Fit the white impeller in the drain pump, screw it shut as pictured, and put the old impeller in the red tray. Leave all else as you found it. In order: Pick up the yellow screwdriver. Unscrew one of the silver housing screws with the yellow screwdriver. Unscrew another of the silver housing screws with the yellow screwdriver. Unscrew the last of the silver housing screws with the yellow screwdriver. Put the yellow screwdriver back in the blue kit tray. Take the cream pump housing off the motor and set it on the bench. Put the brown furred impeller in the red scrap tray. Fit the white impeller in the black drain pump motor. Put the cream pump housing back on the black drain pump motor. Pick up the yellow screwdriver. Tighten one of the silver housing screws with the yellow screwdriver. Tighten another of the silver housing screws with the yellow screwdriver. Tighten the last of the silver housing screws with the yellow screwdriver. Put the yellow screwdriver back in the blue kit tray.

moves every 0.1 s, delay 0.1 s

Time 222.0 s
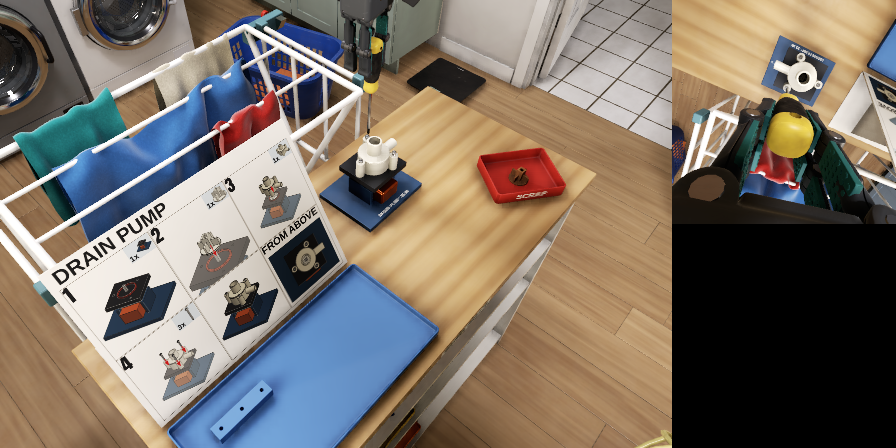C550 R516627446500600500443500418031e635549446

R500510500
R500508500500506501500
R502505501500513500500
R502505501500517500500
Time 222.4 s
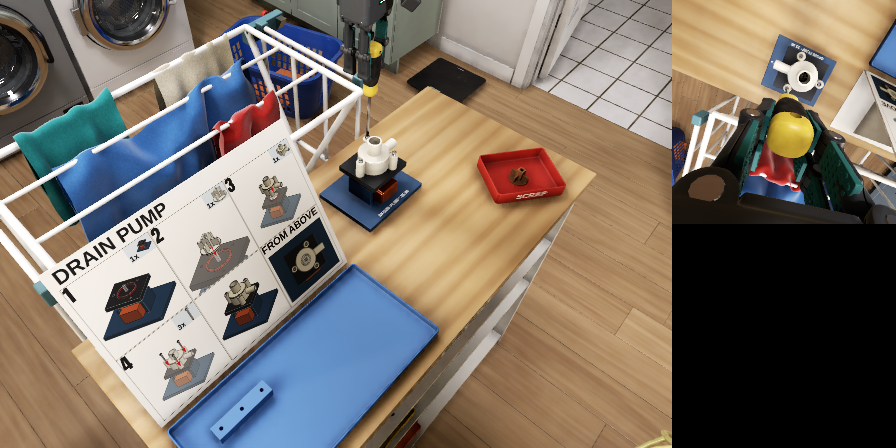C550 R516629447500600500440501420031e634550446

R502505501499518500500
R503505501500519500500
R503505500500520500500
R504505500500526500500
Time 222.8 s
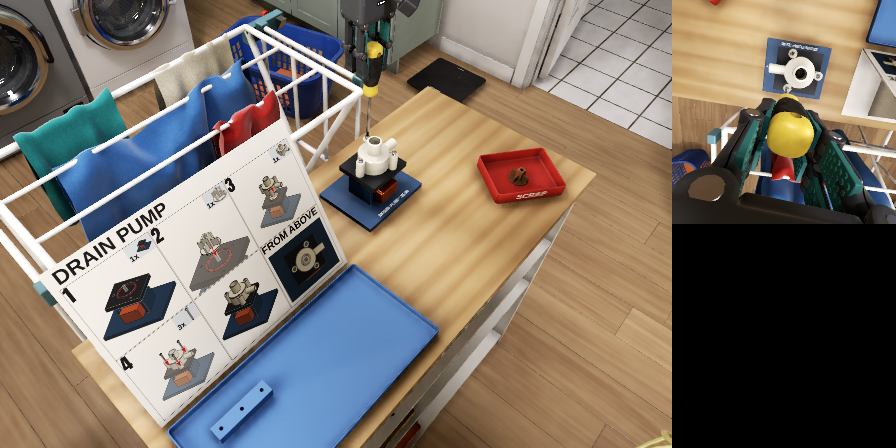C550 R517629447500600500421500439031e635549446

R505505500499534500500
R507505500499541500500
R507505499499547500500e506500501
R507505498499549500500e506500501
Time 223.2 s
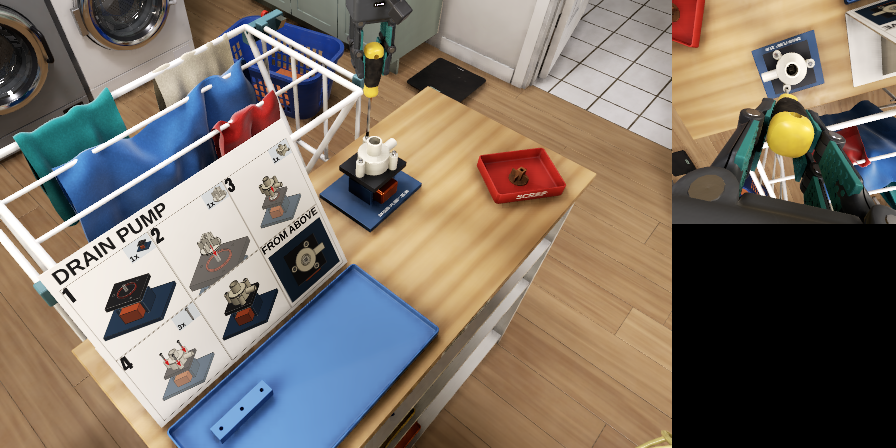C550 R519629447500600501401500484031e637548446

R506505496499550500500e505500501
R506505495499550499500e500487498
R504505493499551499500e493465492
R503505492499551499500e485448485
